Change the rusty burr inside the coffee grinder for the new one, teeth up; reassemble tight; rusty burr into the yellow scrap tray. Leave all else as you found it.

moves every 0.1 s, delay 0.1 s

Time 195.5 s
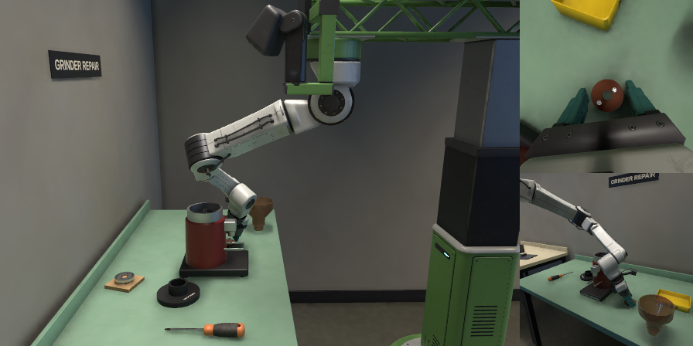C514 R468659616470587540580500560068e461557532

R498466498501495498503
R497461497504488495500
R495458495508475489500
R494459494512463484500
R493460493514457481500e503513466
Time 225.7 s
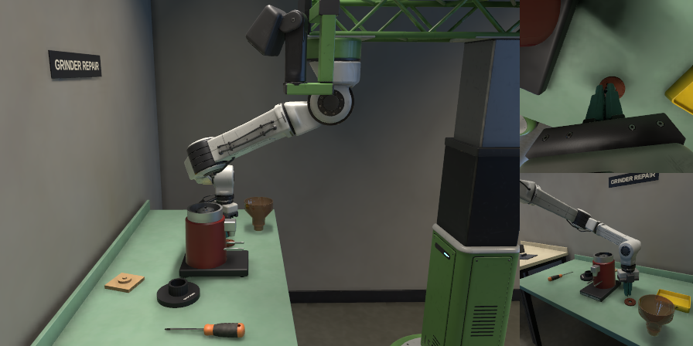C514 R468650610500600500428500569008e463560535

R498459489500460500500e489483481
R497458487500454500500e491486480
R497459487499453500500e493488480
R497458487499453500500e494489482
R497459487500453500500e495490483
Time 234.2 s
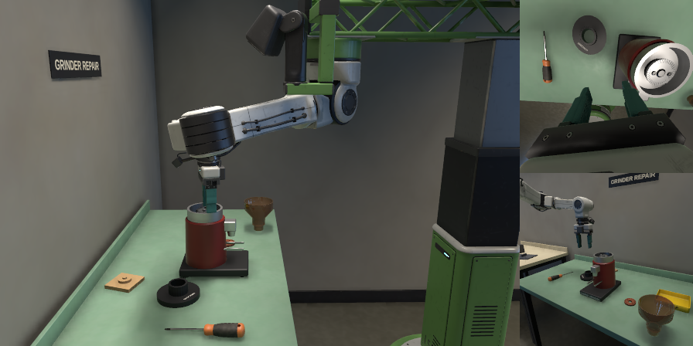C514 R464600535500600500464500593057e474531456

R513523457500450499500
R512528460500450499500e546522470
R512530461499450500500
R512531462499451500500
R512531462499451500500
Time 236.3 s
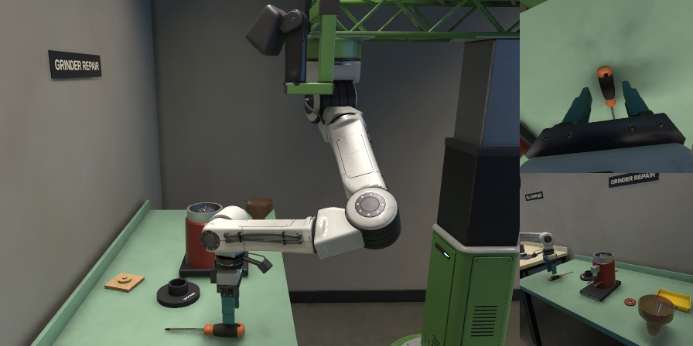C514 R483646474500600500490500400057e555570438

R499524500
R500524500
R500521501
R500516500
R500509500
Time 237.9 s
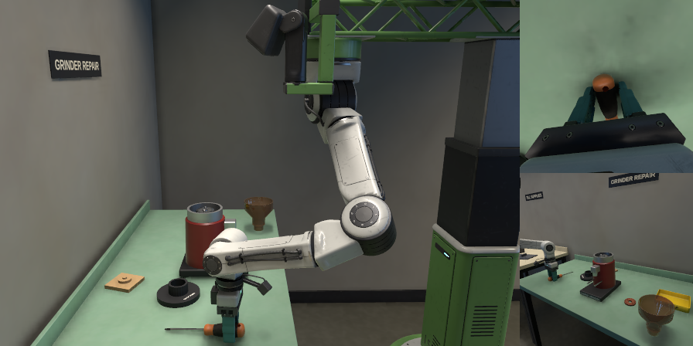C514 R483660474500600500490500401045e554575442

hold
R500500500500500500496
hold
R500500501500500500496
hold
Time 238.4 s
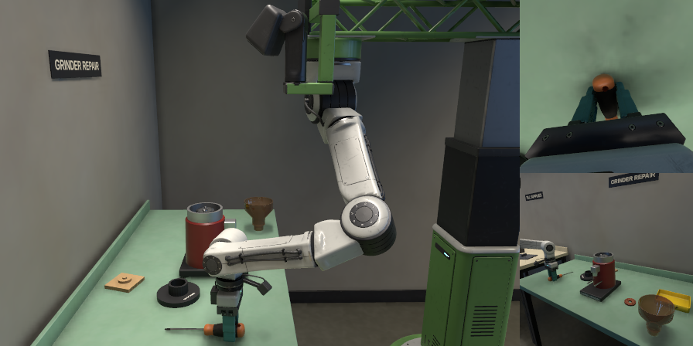C514 R483660474500600500490500401037e554575442

R500499500500500500496
hold
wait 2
R500489501
R500476501500501500506
R499464502500503500500
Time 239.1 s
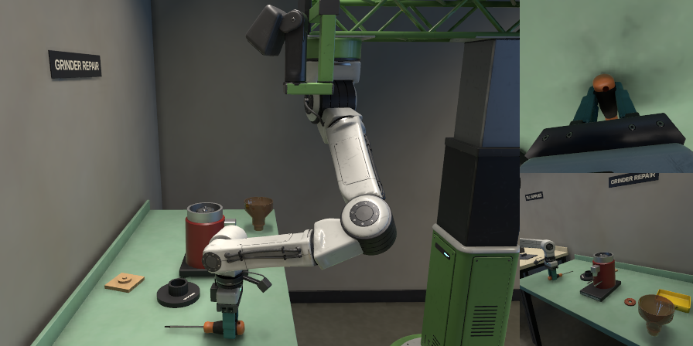C514 R483657474500600500490500401033e554575441

R498456504500508500500
R497448506501519500500
R496443508501529500500
R496441510500533500500
R496441511500534500500
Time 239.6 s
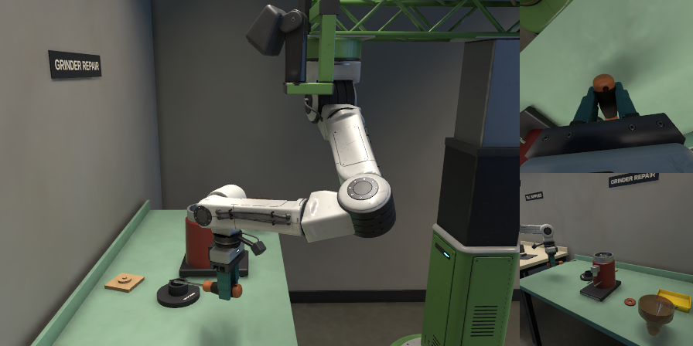C514 R481631477500600500458500409033e550562433

R494442514500534500500
R491445518500535500500
R486453529501538503500
R481462540503541506500
R477472548502543509500e452485505
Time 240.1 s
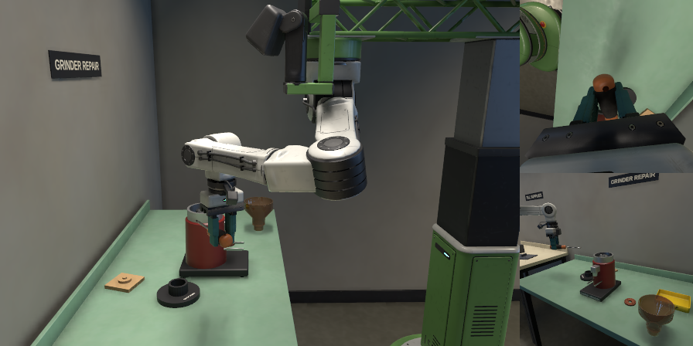C514 R476602489497600501410498456033e534542426

R474480552502544511500e448486510
R474483554501545512500e447489515
R474484555499545513500
R474484555497544514500
R474484555496544515500
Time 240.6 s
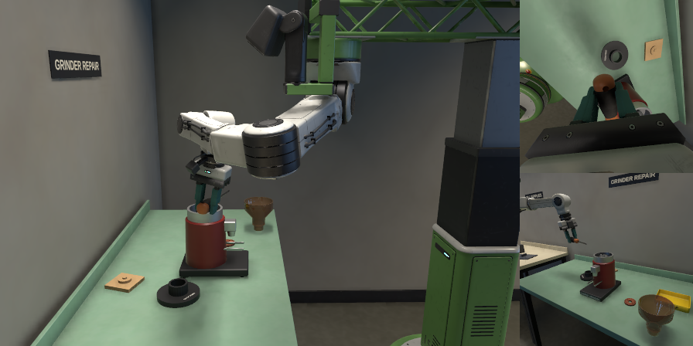C514 R462592517481598510409479537033e506535432

R474484554495544515500e453496531
R473484554493543516500e455499535
R474484554491542517500
R474483554490542518500
R475482553489541518500
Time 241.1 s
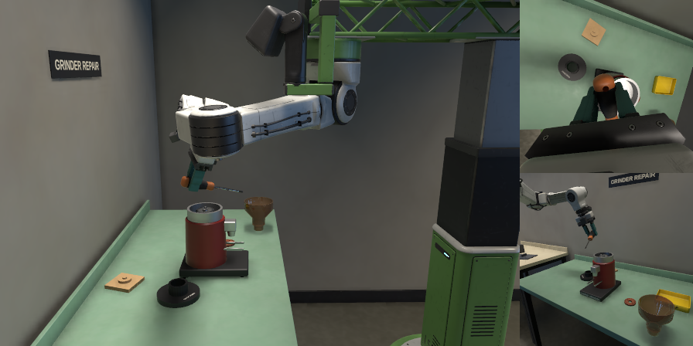C514 R448583546465592519473471592033e479530451

R475483552488539519500
R477485549488535518500
R479488543488530516500
R483495536491522512500
R488502528494514508500
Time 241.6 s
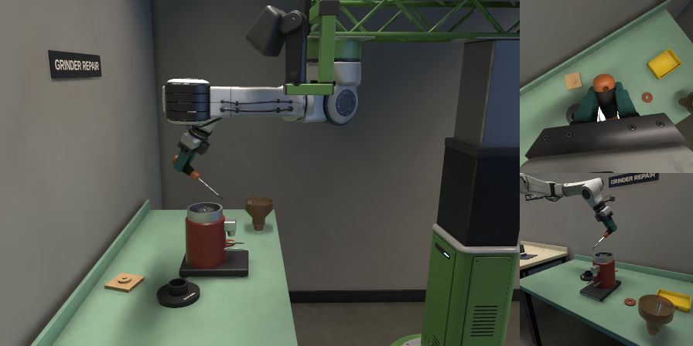C514 R436576572452583527541495591033e462517473

R493509516497507504500
R499512506
R501509500
R501503500
hold
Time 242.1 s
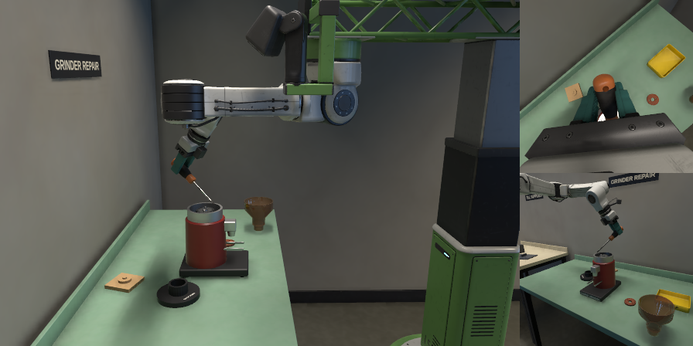C514 R434580578450582528549500587033e458518481

hold
R500504500
R500509500
R500511500
R501509500e499503501
R501507500e499500501
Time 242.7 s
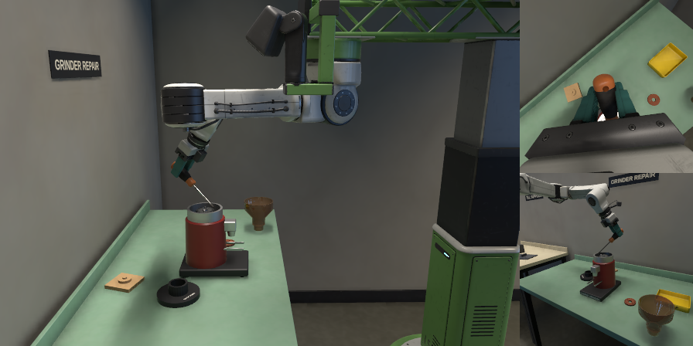C514 R433584578450582528549500587033e458520481

R501505499e500501500
R505503497
R509500495
R512493493498500497500
R514488493496500493500
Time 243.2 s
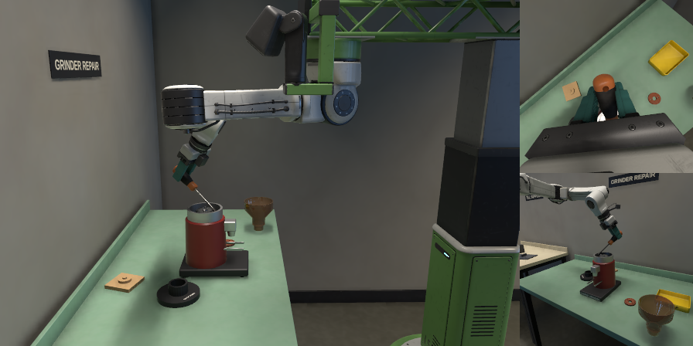C514 R435586577450582528549500587033e459520480

R516485492495500490500
R516483490494500489500
R519484489494500489506
R522485488494500488500
R523486487493500488500
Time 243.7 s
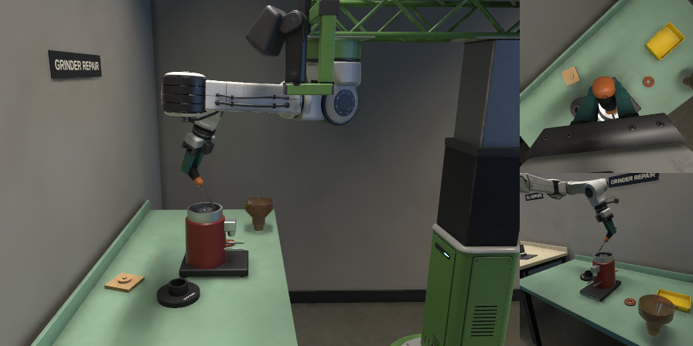C514 R444578572464591520549500587032e459513479

R523487487493500488500
R524489487493500488500
R525491486493500488500
R524493486493500489500e501493499
R522495488494500490500e501493498
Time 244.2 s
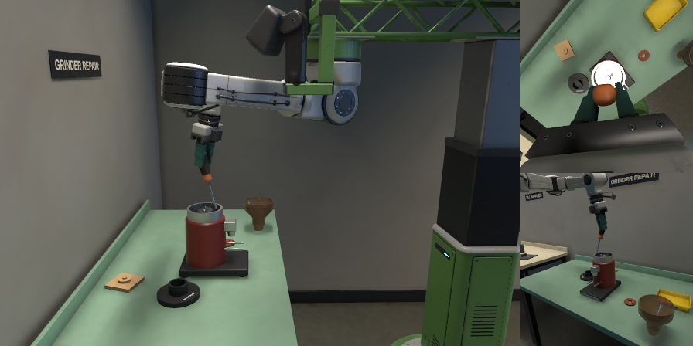C514 R456572565485598509549500587032e460509478

R520497490495500491500
R516499491496500492500
R511500494497500495500
R506500496498500497500
R501499500
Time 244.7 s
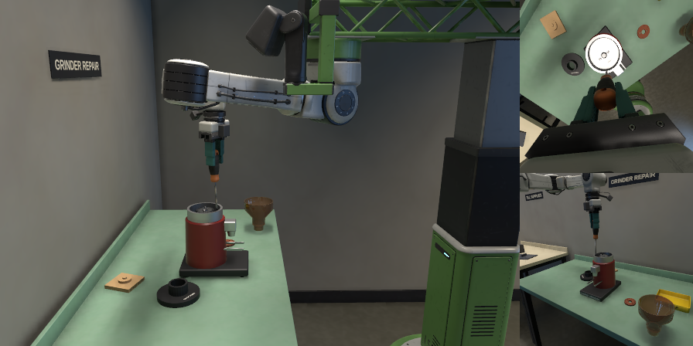C514 R466571560499600501549500587032e461507478

R496498502
R493496504499500499506
R493494504500500500500
R494492504
R496492503
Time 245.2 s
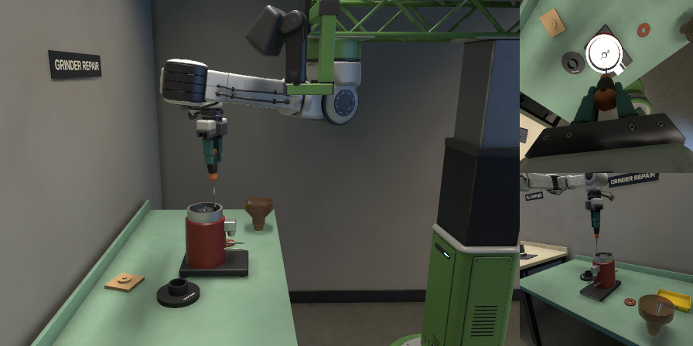C514 R464570561501600499549500587032e460507479

R497495502
R499498500
hold
hold
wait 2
R500499500500479500490e501494499
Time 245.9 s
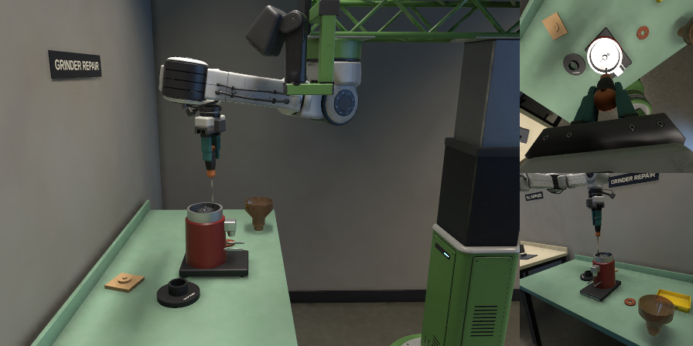C514 R463568562500600500549500587032e460506480

R500499500500458500500
R499500500500450500500e501493500
R499500500500449500500
R498499499500449500500e502490501
R498499499500449501500
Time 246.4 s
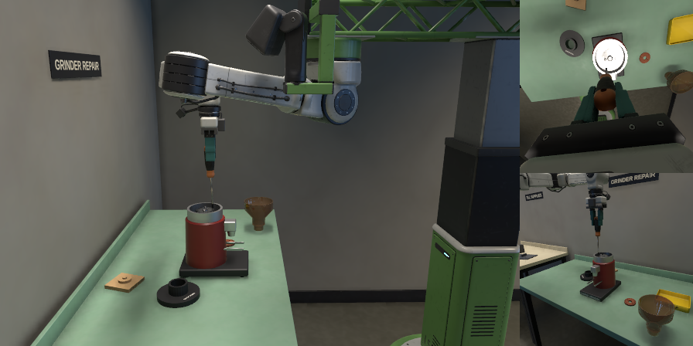C514 R462568562500600500493500600032e460503480

R498499500500449501500e502490502
R498500500500449500500e502490502
R497500500500449500500
R497499500500449500500e502490501
R496499500500449500500e503487502
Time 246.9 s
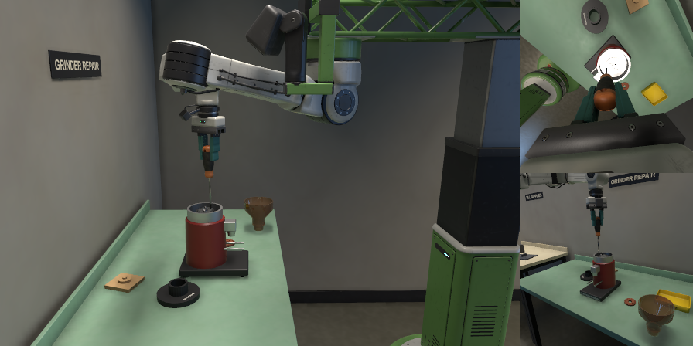C514 R461568561500600500410500544031e461498480

R496499500500449500500e503487502
R496499500500449500500e503488502
R497499500500449500500e503488501
R497500500500449500500
R497500500500450500500e499504499
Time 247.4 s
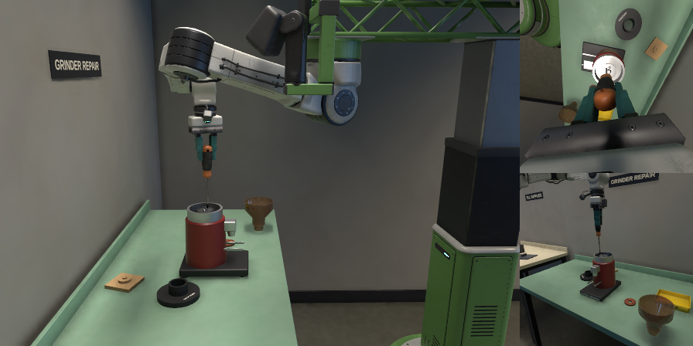C514 R459568561500600500408500462031e463492481

R497499500500450500500
R497499500500449500500
R497499500500449500500e500498501
R497500500500449500500e499503500
R498500500500449500500
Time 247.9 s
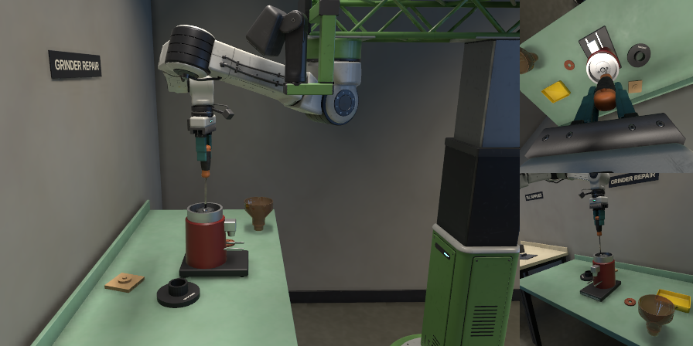C514 R457567562500600500486500401031e463491481

R499500501500449500500
R499499501500449501500e499503500
R499499500500452501500
R500499500500470500500
R501499500500489500500
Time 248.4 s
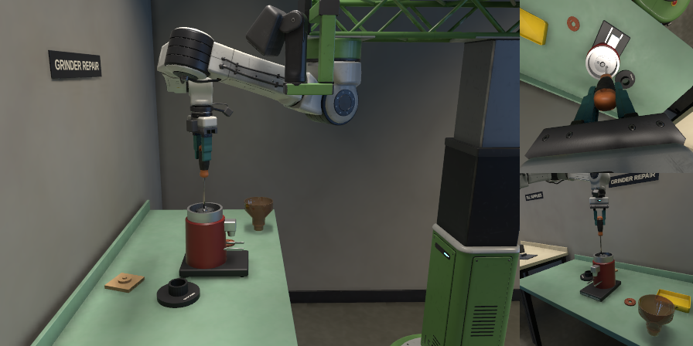C514 R456568562500600500571500429031e463492481

R500500500
hold
hold
hold
R501502500
R501505500
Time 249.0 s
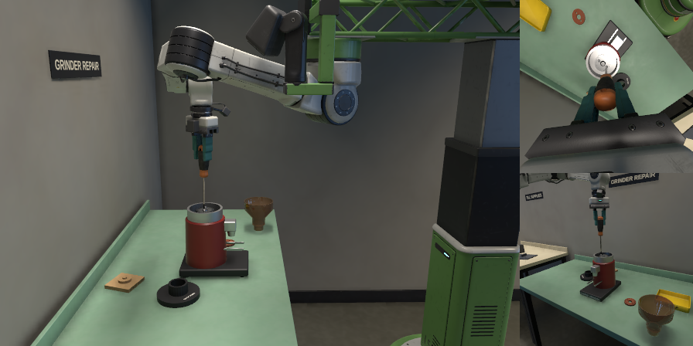C514 R456568562500600500577500437031e463492481

R500506500
R500505500500503500500
R500504500500522500500
R500504499500542500500e498510498
R500504499500552500500e498511498
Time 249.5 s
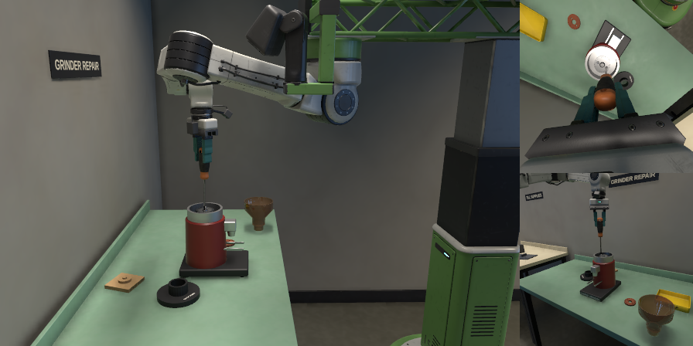C514 R456569562500600500562500422031e462494481

R500504499500555500500e498512496
R500504500500555500500e497514499
R500504499500555500500e498512497
R500504499500555500500e498512498
R500504499500555500500e498513498
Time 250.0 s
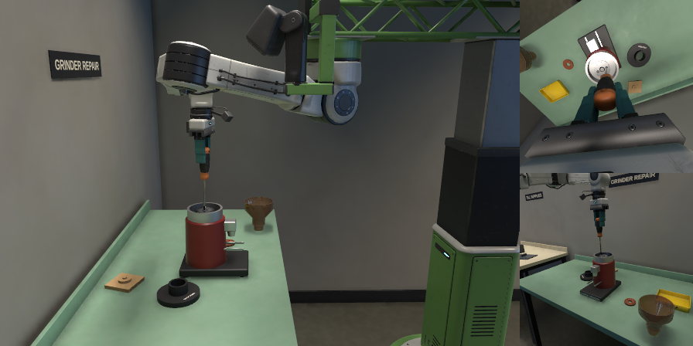C514 R456569561500600500468500405031e461499480

R500504500500555500500e498512499
R500504500500555500500e498512500
R500504500500555500500e498512499
R499504500500555500500e499509497
R499504500500555499500e499509498
